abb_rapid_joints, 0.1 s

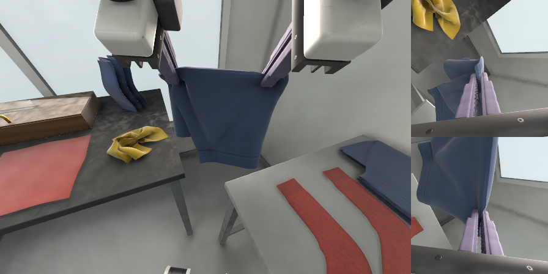R joints 123 31 -75 113 89 -101 -8, 451 -92 339, 64 3 -76, 76 -1 64, 7. L joints 126 32 -79 113 91 -101 170, 450 108 338, 64 3 -77, 77 -1 64, 7. Torso joints 267. Base. Head 6 43. Camera 153 8 441, 73 7 -68, 10 -100 0
T_ROB_R: MoveAbsJ [123.3,31.3,-75.3,113.4,89.3,-101.0,-8.1], vmax, fine, tool0;
T_ROB_R: g_MoveTo 6.8;
T_ROB_L: MoveAbsJ [126.4,32.1,-78.9,113.5,90.8,-101.4,170.4], vmax, fine, tool0;
T_ROB_L: g_MoveTo 7.3;
Set_torso [266.6];
Set_base [0.0,0.0,0.0];
Set_head [5.7,43.0];

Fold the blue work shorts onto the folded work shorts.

T_ROB_R: MoveAbsJ [123.4,31.4,-75.3,113.5,89.3,-101.1,-8.1], vmax, fine, tool0;
T_ROB_R: g_MoveTo 7.1;
T_ROB_L: MoveAbsJ [126.4,32.1,-78.8,113.5,90.8,-101.4,170.4], vmax, fine, tool0;
T_ROB_L: g_MoveTo 4.6;
Set_base [0.0,0.0,-6.1];
Set_head [5.8,42.9];
